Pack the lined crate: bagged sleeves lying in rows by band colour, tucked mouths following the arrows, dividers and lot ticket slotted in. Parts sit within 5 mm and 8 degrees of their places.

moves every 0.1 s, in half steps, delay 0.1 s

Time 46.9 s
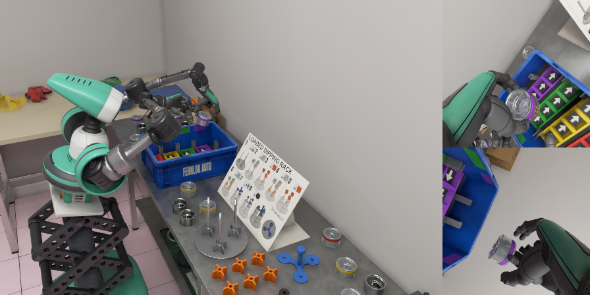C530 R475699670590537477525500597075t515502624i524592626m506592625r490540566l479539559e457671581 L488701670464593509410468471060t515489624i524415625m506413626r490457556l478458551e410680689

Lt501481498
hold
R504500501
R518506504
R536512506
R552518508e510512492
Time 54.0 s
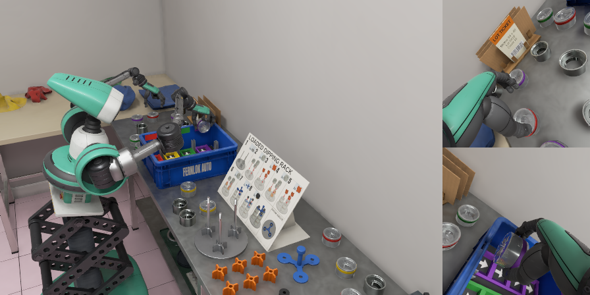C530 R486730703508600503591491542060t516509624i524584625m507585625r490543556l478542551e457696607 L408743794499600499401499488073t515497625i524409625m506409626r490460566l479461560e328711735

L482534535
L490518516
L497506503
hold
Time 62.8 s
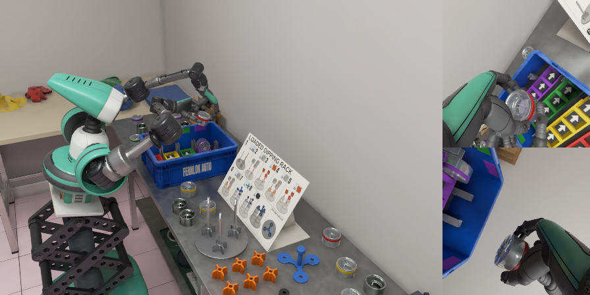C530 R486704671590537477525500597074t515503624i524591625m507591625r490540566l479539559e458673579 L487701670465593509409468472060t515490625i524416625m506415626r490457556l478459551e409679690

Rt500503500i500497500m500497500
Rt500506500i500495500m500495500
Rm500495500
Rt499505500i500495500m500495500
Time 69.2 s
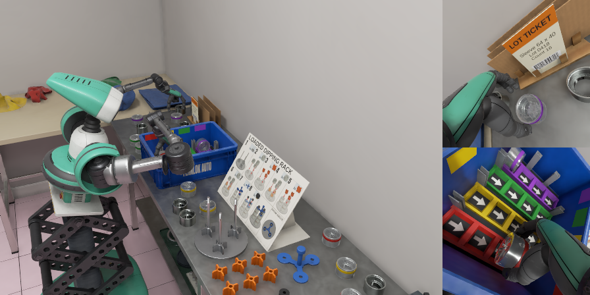C530 R443748651469594486585534539060t515510624i524584625m507584625r490542556l478542551e470699570 L440749799500600500415500448074t515498625i524409626m506409626r490460566l479461560e351711738

hold
R498508498 L500512498
R497522495 L501526496
R495536493 L499540496
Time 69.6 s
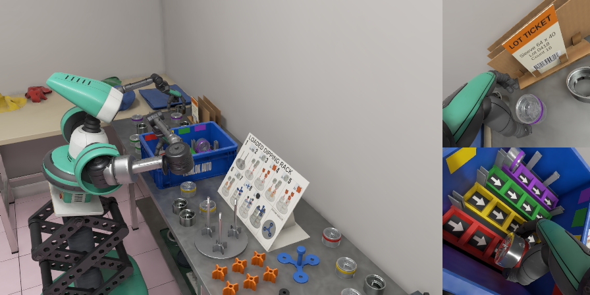C530 R443748651469594486585534539060t515510624i524584625m507584625r490542556l478542551e470699570 L440750798500600500415500448074t515498625i524409626m506409626r490460566l479461560e351711738

R494542492 L498546498e492506500
R493532494 L498538498
R497518497t500527496i499486499m499486498r500501500 L500522500t500499500i500502500m500502500
Rt500509500i500495500m500495500 Lt500497500i500504500m500505500
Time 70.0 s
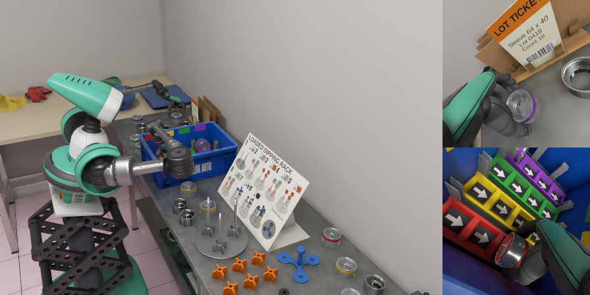C530 R442757650469594485585534539060t515510624i524584625m507584625r490542556l478542551e471703569 L440759798500600500415500448074t515498625i524409626m506409626r490460566l479461560e350713739

Rt500499500i500501500m500501500r500499500 L498502500i500504500
Rt501499500i500501500m500501500r500499500 Lt500497500i500504500m500505500
Rt501499500i500502500m500502500 Lt500497500i500504500m500500499
Rt501499500i500502500m500502500 Lt500497500i500505500
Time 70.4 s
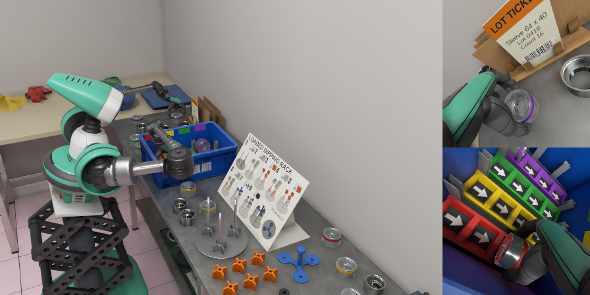C530 R442757650469594486585534539064t515507624i524586626m507586626r490542556l478542551e471703569 L440760798500600500415500448067t515495625i524413626m506413626r490460566l479461560e350713739

Rt500497500i500504500m500504500 Lt500497500i500504500
Ri500502500m500502500 Lt500497500i500499500
Ri500499500m500499500 Lt500501500i499500500
R498500500 Lt500494500i500504500m500504500r500500499l500500499
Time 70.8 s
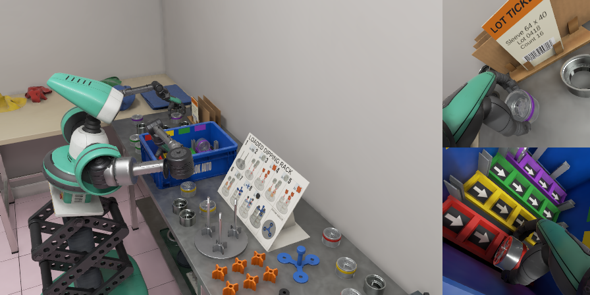C530 R442757650469594486585534539069t515505624i524589626m507589626r490542556l478542551e471703569 L440760798500600500415500448064t515492625i524415626m506412625r490460566l479461560e350713739

Lt500486499i499508499m500508499r500500497l500500497
R498500500500498500500 Lt501481498i499510499m500509499
R498498500t500498499 L500496500r500500497l501500497
R500490500 L500488498t501481498i499511499m500510499r500500497l501499498
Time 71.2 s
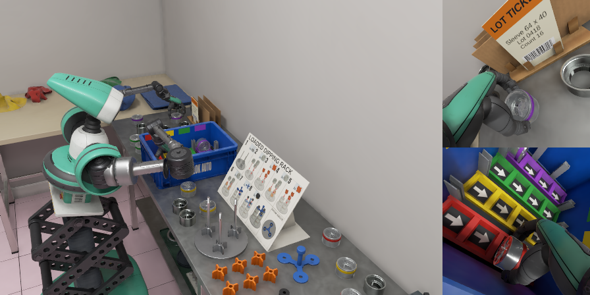C530 R442757650469594485585534540067t515505624i524587626m507587626r490542556l478542551e471703569 L440760798500600500415500448060t515490625i524416625m506415625r490460563l479461557e350713739

R502480500 L501476496l501499498
R504468501 L508458481500502500500r500500497l500500498
R506462501t500495500i500503500m500503500r500499502l500499501 L517444463500502502500l500500498
R506468499t500497501i500504500m500504500r500498503l500498504 L531434437501504506500r500499497l500500498
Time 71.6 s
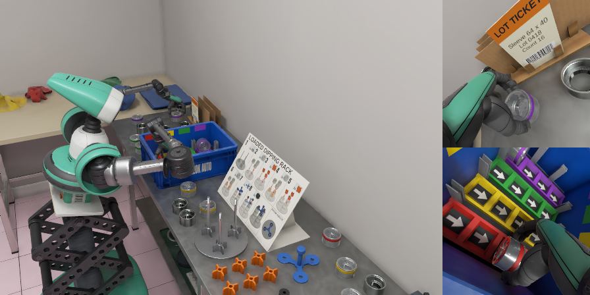C530 R442754650469594485585534540069t515504624i524587626m507587626r490542556l478542551e471702569 L441757797500600500415500448060t516490625i524417625m506415625r490460560l479460555e349712739

R504478499t500499501r500499506l500499503 L539432419500506508500
R506488501498498498500r500500504l501499505 L545436402500506508500l500499498
R511490507497494493500i499501500r500500503 L549440394500508510500r499499498e525474498
R520490511493488484500r500500502l501499504e494478519 L548444390502508511500e533470497
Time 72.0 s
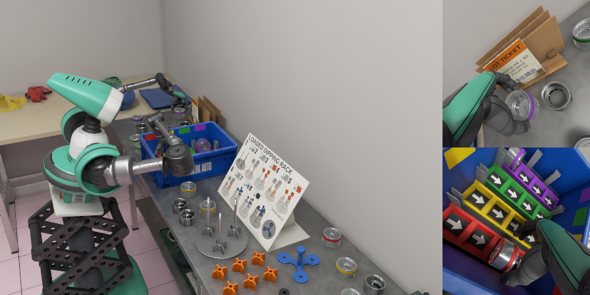C530 R443749650470594485585534540075t515501624i524591626m507591626r490540562l478540555e471700569 L448744781495600501413496451060t516490625i524417625m506415625r490459558l479460553e351709738

R533486516489480475500t500501500r500500502 L546446388502508511500e540472495
R544480522485474466500r500500502 L544446387500508510500r500498499l500499499e545472492
R549480526482468461500r500500502l500500501 L544448387499508512500e554472488
R555478527483466459500r500500502 L547448386499510512500e561468483
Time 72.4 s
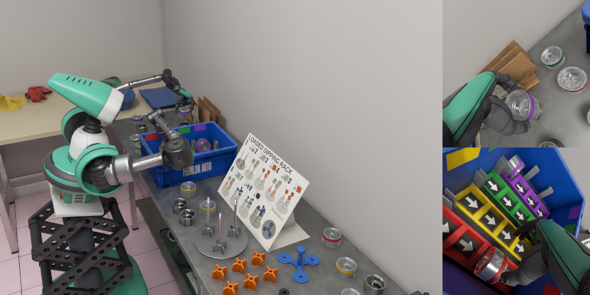C530 R452745654492596473583522551074t515502625i523591626m507591626r490540564l479539559e468693577 L458732755486599502411489456060t516490625i524417625m506415625r490457556l478458551e362701736

R555478527483466459500 L547448386501510513500e565464478
R556480525483466459500 L544450387501508513500e572464471
R554480525483466459500 L544450387499508512500e574464466
R546476523483466459500 L544448387499508512500e573464457
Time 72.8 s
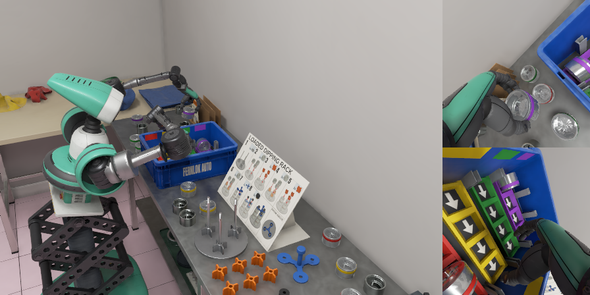C530 R466741659527589462572508569074t515502625i523591626m507591626r490540566l479539559e465687582 L466722731478597505409481462060t516490625i524417625m506415625r490457555l478458551e377694731

R530472521483466459500 L543448385502508511500e580462449
R505464515483466459500 L543448385502508511500e580460438
R477454511485466460500 L544448387502510511500e576460429
R452444505485466460500 L543452387500508510500e574462421
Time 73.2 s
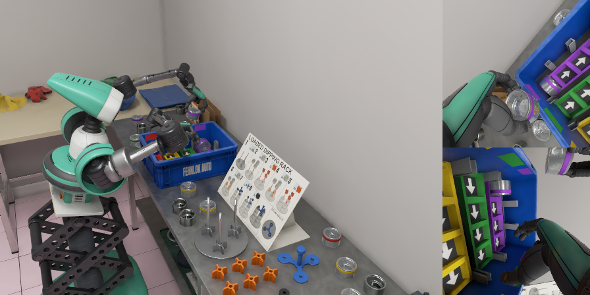C530 R472735663556573461557501582074t515502625i523591626m507591626r490540566l479539559e463683584 L474713710471595507409474467060t516490625i524417625m506415625r490457555l478458551e389688722

R438436502483466459500 L543454385500506508500e570466411
R448432502484470463500 L541460384501506506500e563470406
R470432505486474470500 L538468390
R511428513491482477500 L532476407
